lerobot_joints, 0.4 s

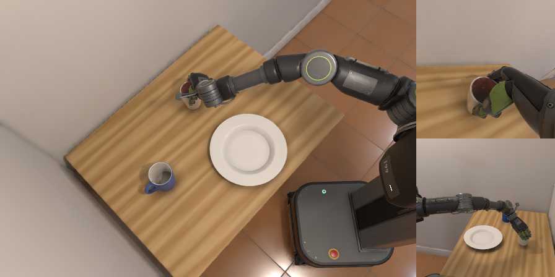R joints 100 32 43 49 80 61 -56, 655 -378 97, 34 0 -94, -1 -100 0, 67, tips 15 9 114, 25 94 111, 7 91 115, -11 91 111, -28 88 96. Torso joints 731. Camera 550 228 1106, 4 -39 -92, -100 2 -5
{"j1.pos": 100.2, "j2.pos": 32.1, "j3.pos": 43.0, "j4.pos": 49.0, "j5.pos": 80.2, "j6.pos": 60.9, "j7.pos": -55.6, "grip.pos": 81, "thumb_x.pos": 14.9, "thumb_y.pos": 8.7, "thumb_z.pos": 113.5, "index_x.pos": 25.3, "index_y.pos": 93.6, "index_z.pos": 111.3, "middle_x.pos": 6.6, "middle_y.pos": 91.1, "middle_z.pos": 114.6, "ring_x.pos": -11.4, "ring_y.pos": 91.3, "ring_z.pos": 111.0, "little_x.pos": -28.0, "little_y.pos": 87.6, "little_z.pos": 95.6, "t1.pos": 731.1}

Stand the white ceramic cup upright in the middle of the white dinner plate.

{"j1.pos": 102.9, "j2.pos": 33.0, "j3.pos": 43.1, "j4.pos": 50.9, "j5.pos": 80.3, "j6.pos": 62.5, "j7.pos": -56.5, "grip.pos": 63, "thumb_x.pos": 18.1, "thumb_y.pos": 28.0, "thumb_z.pos": 111.9, "index_x.pos": 24.7, "index_y.pos": 84.1, "index_z.pos": 112.9, "middle_x.pos": 6.5, "middle_y.pos": 88.6, "middle_z.pos": 114.8, "ring_x.pos": -11.4, "ring_y.pos": 91.4, "ring_z.pos": 111.1, "little_x.pos": -28.5, "little_y.pos": 90.0, "little_z.pos": 94.3, "t1.pos": 731.2}
